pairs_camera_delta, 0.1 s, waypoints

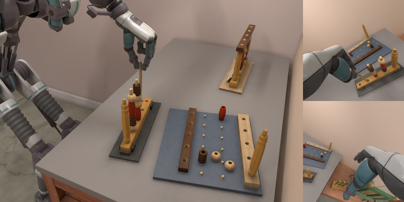R -195 -145 412, 0 82 57, 89 26 -38, 119, tips 21 -14 152, 30 130 154, 6 130 155. L -36 -122 877, 0 82 57, -97 -14 21, 0, tips 21 -45 153, 24 -70 155, 9 -55 79. Base. Camera 627, 0 -82 -57

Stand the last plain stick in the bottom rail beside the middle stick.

R: position x=+0 y=+0 z=+1 rotation rx=+0.1 ry=+0.1 rz=-0.1 thumb thumb_x=+0 thumb_y=+0 thumb_z=+0 index index_x=+0 index_y=+0 index_z=+0 middle middle_x=+0 middle_y=+0 middle_z=+0 | L: position x=+1 y=+0 z=+0 thumb thumb_x=+1 thumb_y=-7 thumb_z=-2 index index_x=+1 index_y=+9 index_z=-3 middle middle_x=+0 middle_y=+0 middle_z=+0 | base forward=+0 left=+0 turn_left=+0.0
